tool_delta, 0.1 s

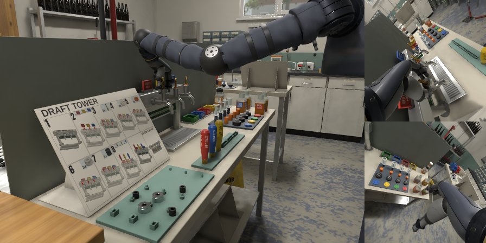R 632 7 1471, 0 100 0, -65 0 76, 96, tips 15 -12 123, 21 106 124, 4 106 125, -13 107 122, -28 104 102. L -76 167 1123, 0 100 -1, -49 -1 -87, 34, tips 15 -22 125, 23 -71 125, 6 -70 125, -10 -43 56, -22 -42 51. Base. Camera 1233, 0 26 97, 100 0 0

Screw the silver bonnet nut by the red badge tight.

R500499500 L502501501500500446501t501500500i500500500m500498500r500500500l501501501 B500500500
